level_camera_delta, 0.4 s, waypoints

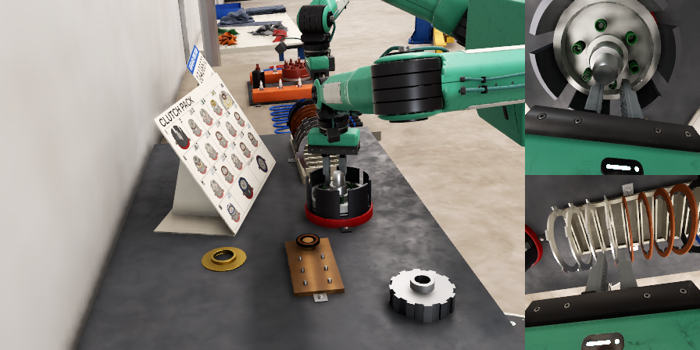R 119 403 1437, 1 100 -1, -4 1 100, 16. L 130 524 1181, 1 100 0, -96 0 29, 22. Camera 1450, -3 39 92, 100 7 0

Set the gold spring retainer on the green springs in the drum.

R500500500 L493456495500501500500
